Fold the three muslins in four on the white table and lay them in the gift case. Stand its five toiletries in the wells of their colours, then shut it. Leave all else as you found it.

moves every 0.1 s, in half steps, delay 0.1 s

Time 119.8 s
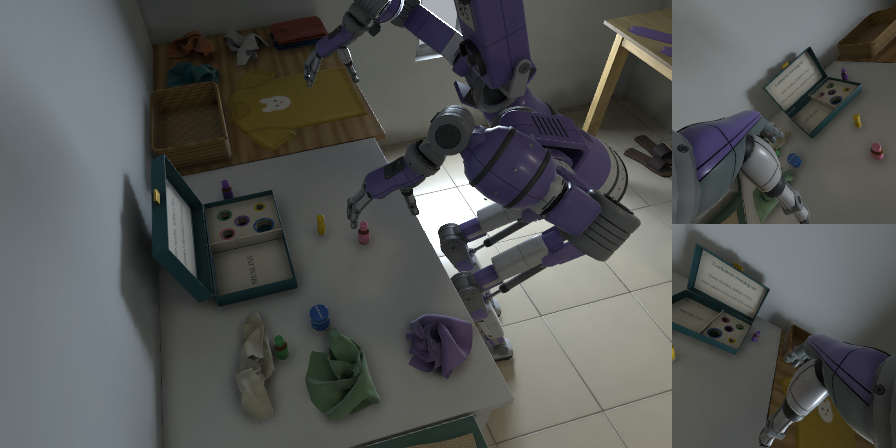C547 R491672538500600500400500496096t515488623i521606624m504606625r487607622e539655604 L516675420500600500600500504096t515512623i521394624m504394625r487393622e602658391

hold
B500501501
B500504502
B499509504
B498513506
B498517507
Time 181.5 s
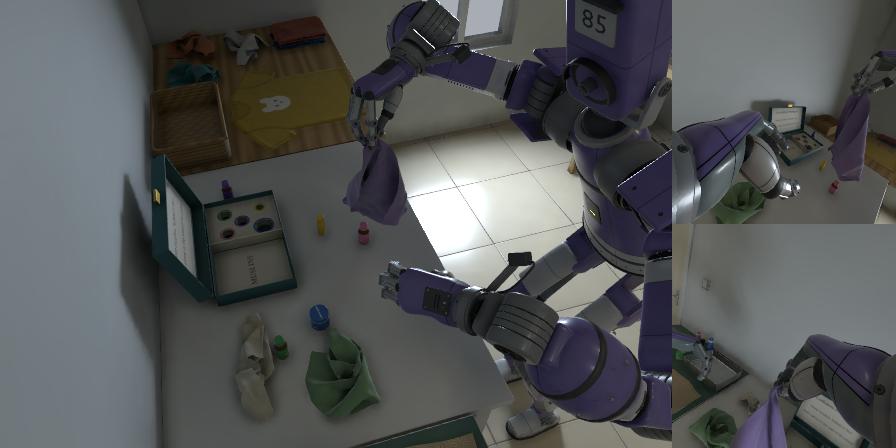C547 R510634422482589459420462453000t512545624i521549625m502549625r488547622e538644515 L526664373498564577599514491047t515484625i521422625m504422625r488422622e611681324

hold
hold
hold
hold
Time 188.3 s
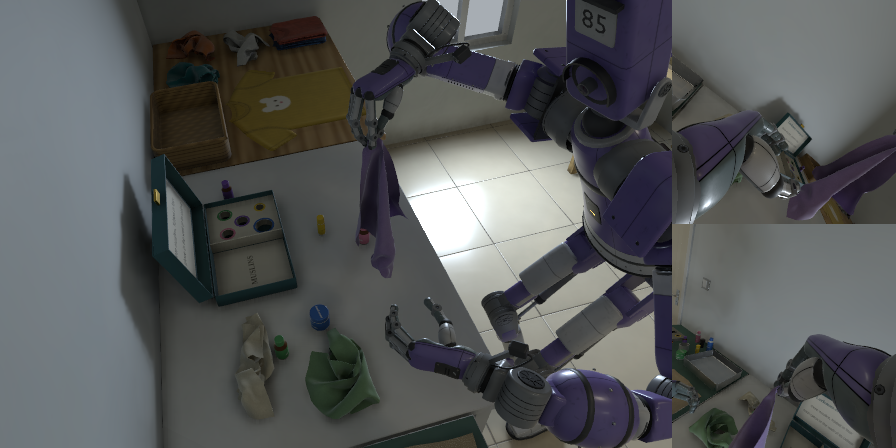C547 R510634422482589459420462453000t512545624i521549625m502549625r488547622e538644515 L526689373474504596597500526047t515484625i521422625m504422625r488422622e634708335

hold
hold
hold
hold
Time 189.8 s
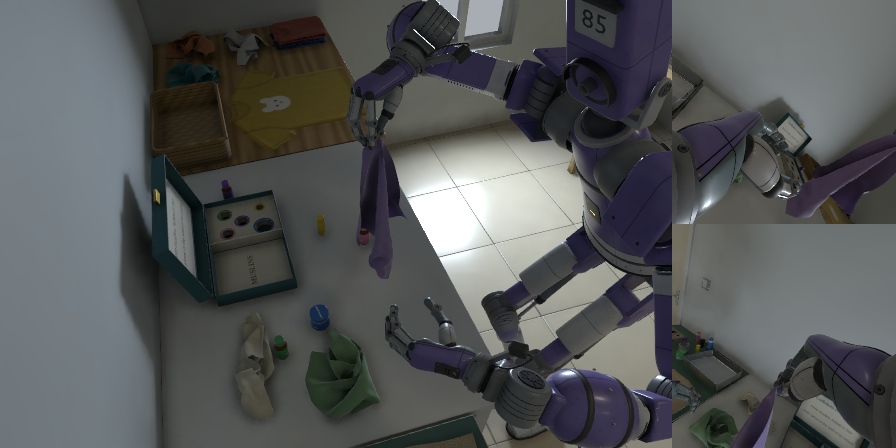C547 R510634422482589459420462453000t512545624i521549625m502549625r488547622e538644515 L526689373474504596597500526047t515484625i521422625m504422625r488422622e634708335

R488500497500510500500 L490488522493500496500
R484500495500510500500 L488486526492500495500
R484500495502510501500 L488486526491498492500
R486500496502510501500 L488484526490498493500
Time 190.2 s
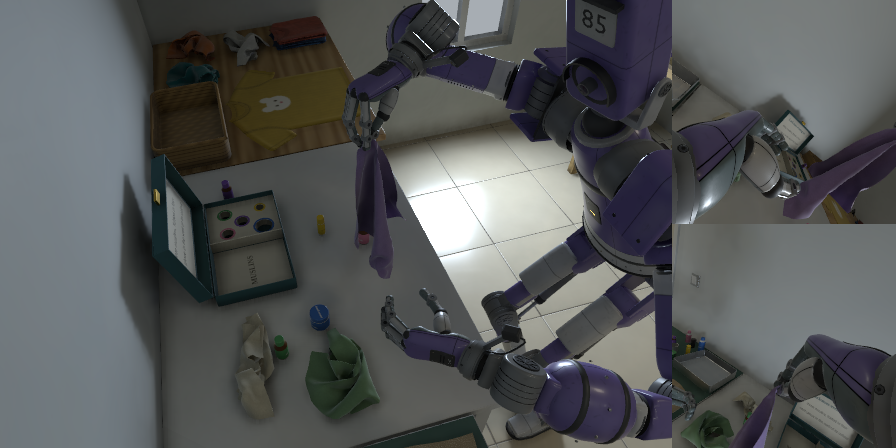C547 R507634421479589460417462459000t512545624i522549625m502549625r488547622e537643513 L524687378474509596597498526047t515484625i521422625m504422625r488422622e632704332

R486500496500510500500 L488486526492498495500
R486500496500510500500 L488486526493500493500
R484500495500510500500 L489486524490500493500
R484500495500510500500 L488486526490498493500
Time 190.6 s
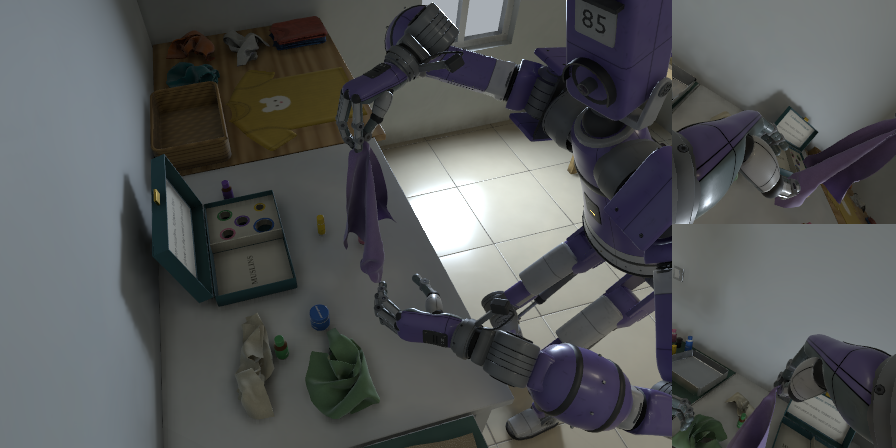C547 R504634420476590462414462465000t512545624i522549625m502548625r488547622e537642511 L521684383474517595596495527047t515484625i521422625m504422625r488422622e628698328

R486500496500510500500 L488486526492498495500
R486500496500510500500 L488484526492500495500
R486500496500510500500 L488486526493500493500
R484498495499512502500 L488486526493500493500
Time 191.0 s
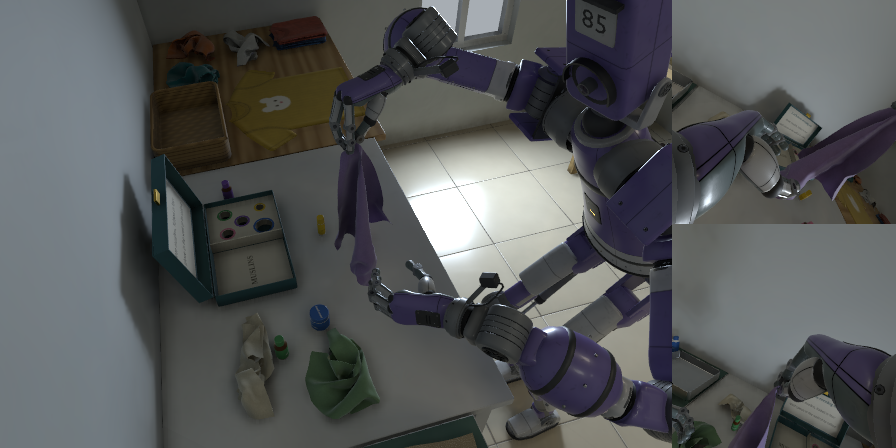C547 R501634419474590464412463471000t512545624i522550625m502548625r488547622e536641508 L519681389475524594596492528047t515484625i521422625m504422625r488422622e622694327

R486500496499510502500 L488486526492498495500
R486500496500510500500 L488486526490498493500
R486500496500510500500 L488486526490500493500
R484500495502510501500 L488484526492500495500
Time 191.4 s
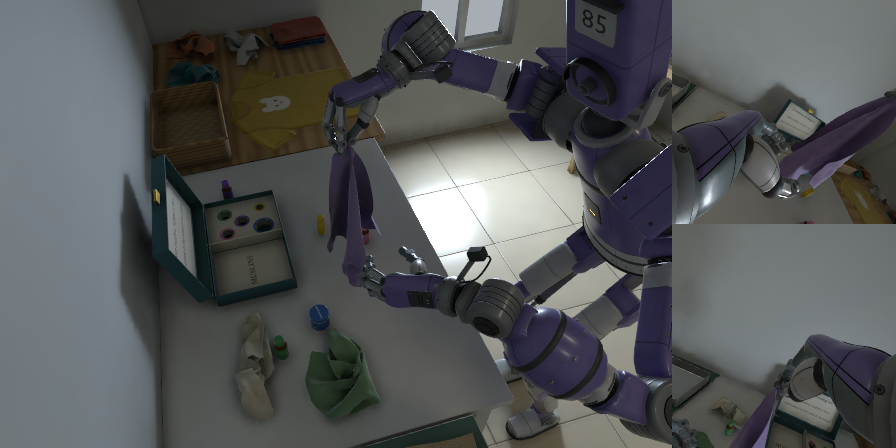C547 R497634418471589466410462479000t512545624i522550625m502548625r488547622e535640505 L516679395475532592595489529047t515484625i521422625m504422625r488422622e614693328

R484500495500510500500 L487486527492500495500
R486500496500512500500 L488486526492500495500
R488500497500510500500 L489488524492498495500
R492500497500506500500 L493492515
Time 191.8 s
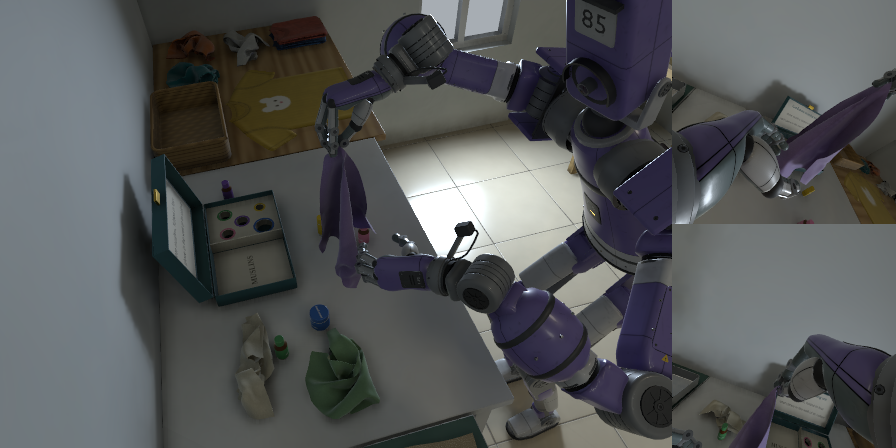C547 R494634417468590469408463486000t512545624i522550625m502548625r488547622e535639502 L513676400477539589594487530047t515484625i521422625m504422625r488422622e606691330

L498496506498500499500
hold
hold
hold
